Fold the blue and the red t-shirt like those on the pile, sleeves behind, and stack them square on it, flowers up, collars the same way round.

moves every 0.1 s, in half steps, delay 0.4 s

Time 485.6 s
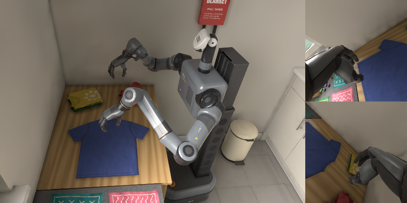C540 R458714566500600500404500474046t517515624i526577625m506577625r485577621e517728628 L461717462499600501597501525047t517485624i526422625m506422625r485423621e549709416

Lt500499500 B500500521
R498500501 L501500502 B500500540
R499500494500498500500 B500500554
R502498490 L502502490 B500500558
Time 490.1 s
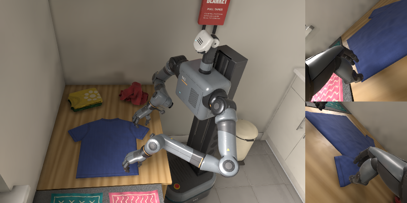C540 R501773517499600500405499468041t517518624i526576625m506575625r485576621e528749613 L491771439500600500599500511041t517482623i526425624m506424624r485424621e601725411

hold
hold
L499498503
hold
L500500500
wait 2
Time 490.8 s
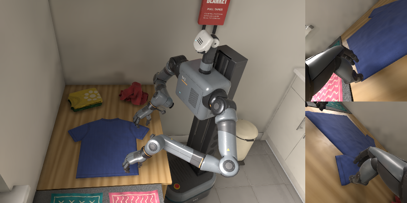C540 R502773517500600500405500468041t517518624i526576625m506575625r485576621e529749613 L491772439500600500599500511041t517482623i526425624m506424624r485424621e602725412

R503508501 L500510500
R504518500 L498520501
R505522502 L496524502
R507520501 L497522499
R507518501 L497522499
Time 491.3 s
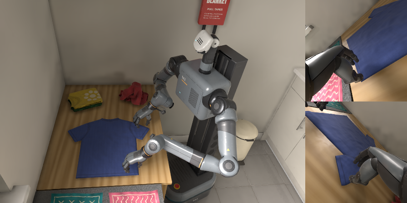C540 R502773517500600500405500468041t517518624i526576625m506575625r485576621e529749613 L491772439500600499599500511041t517482623i526425624m506424624r485424621e601725412

R507518501 L497522499
R503512501 L497514499
R500504500
hold
